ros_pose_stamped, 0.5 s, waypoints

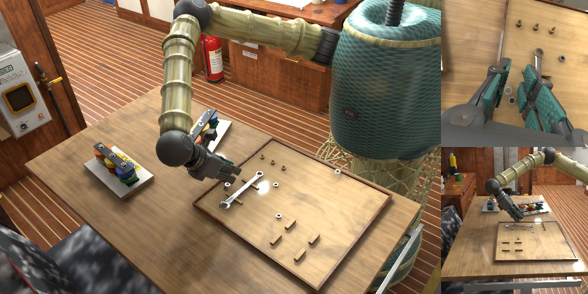R 681 -47 907, -65 0 -76, 0 100 0, 23. Camera 1128 588 1653, -43 -63 -64, -78 62 -9
pose: {position: {x: 0.6809, y: -0.0467, z: 0.9066}, orientation: {x: 0.000, y: -0.939, z: 0.002, w: 0.344}}
gripper: {position: 0.0227}

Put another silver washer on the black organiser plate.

pose: {position: {x: 0.6812, y: -0.0466, z: 0.9035}, orientation: {x: 0.000, y: -0.940, z: 0.001, w: 0.342}}
gripper: {position: 0.0067}
